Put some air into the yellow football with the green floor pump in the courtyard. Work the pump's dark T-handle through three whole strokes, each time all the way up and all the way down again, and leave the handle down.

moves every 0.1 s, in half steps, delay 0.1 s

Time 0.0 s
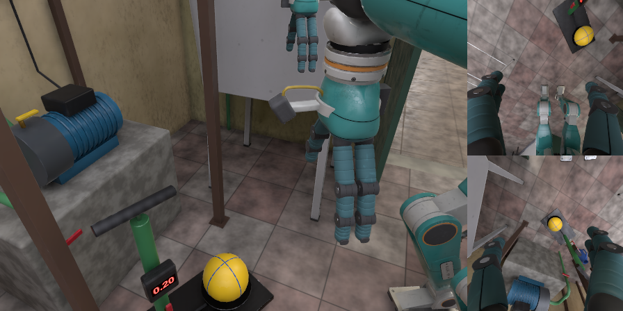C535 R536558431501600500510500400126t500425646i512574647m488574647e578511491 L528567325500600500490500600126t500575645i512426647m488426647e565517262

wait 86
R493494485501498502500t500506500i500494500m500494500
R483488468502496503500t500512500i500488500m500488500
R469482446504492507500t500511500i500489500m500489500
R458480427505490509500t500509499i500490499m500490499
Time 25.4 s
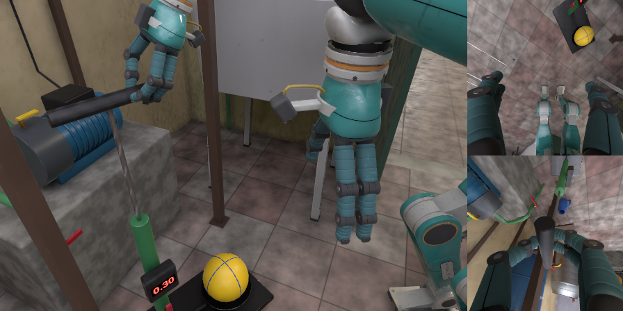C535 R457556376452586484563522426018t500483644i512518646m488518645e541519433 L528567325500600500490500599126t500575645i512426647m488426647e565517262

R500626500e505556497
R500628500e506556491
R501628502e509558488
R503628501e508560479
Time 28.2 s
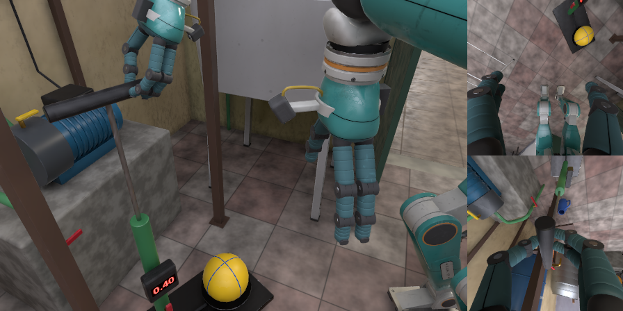C535 R458551376453587485564522426018t500483644i512519646m488518645e541516432 L528567325500600500490500600126t500575645i512426647m488426647e565517262

R500530500
R500566500
R500602500e503548505
R500618500e503552501
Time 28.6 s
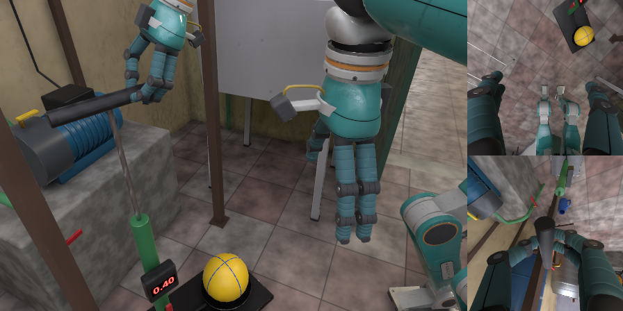C535 R457556376451586484563522426018t500483644i512518646m488518645e541519433 L528567325500600500490500599126t500575645i512426647m488426647e565517262

R500624500e504556495
R500628500e506560491
R501628502e508562486
R503628501e509560480
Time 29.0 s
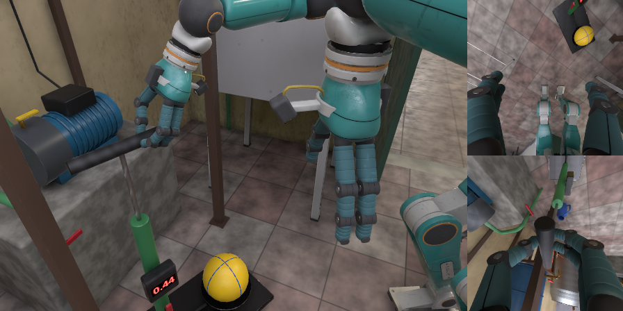C535 R457579376452586484563522426018t500483644i512518646m488518645e542530433 L528567325500600500490500600126t500575645i512426647m488426647e565517262

R503628501e511558472
R503618501e511556468
R503602501e510548466
R503578501e507536470
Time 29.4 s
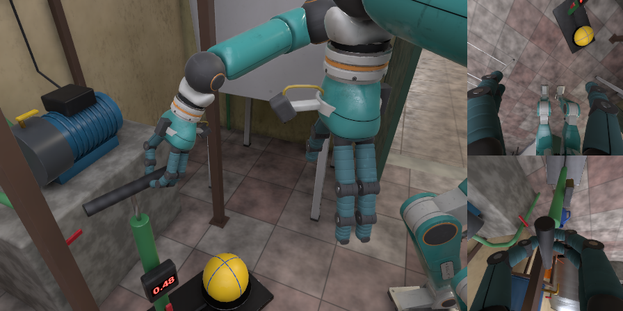C535 R457603376452586485563522425018t500483644i512518646m488518645e544541429 L528567325500600500490500599126t500575645i512426647m488426647e565517262

R503556501e506524475
R503538501e503516482
R503526501e502510487
Re500506493
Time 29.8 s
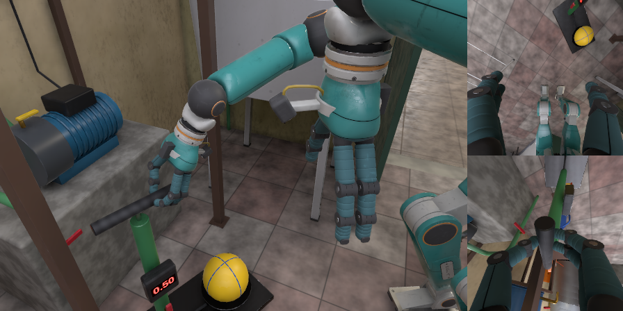C535 R457614376452586485563522425018t500483644i512518646m488518645e546546425 L528567325500600500490500600126t500575645i512426647m488426647e565517262

hold
hold
hold
hold
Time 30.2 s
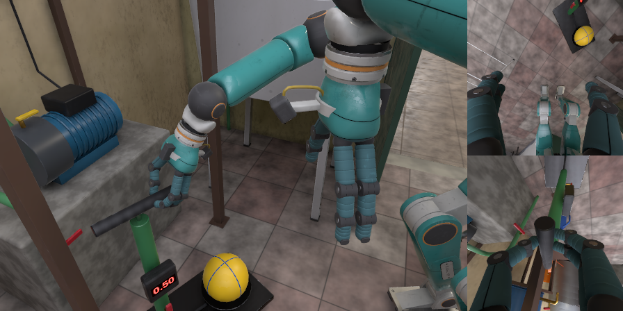C535 R457614376452586485563522425018t500483644i512518646m488518645e546546425 L528567325500600500490500600126t500575645i512426647m488426647e565517262

hold
hold
hold
hold
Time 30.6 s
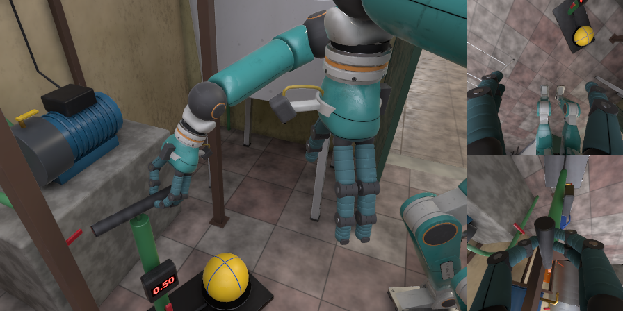C535 R457614376452586485563522425018t500483644i512518646m488518645e546546425 L528567325500600500490500600126t500575645i512426647m488426647e565517262

hold
hold
hold
hold
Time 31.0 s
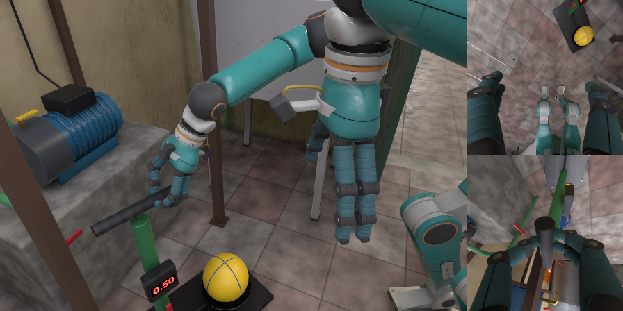C535 R457614376452586485563522425018t500483644i512518646m488518645e546546425 L528567325500600500490500600126t500575645i512426647m488426647e565517262

hold
hold
hold
hold
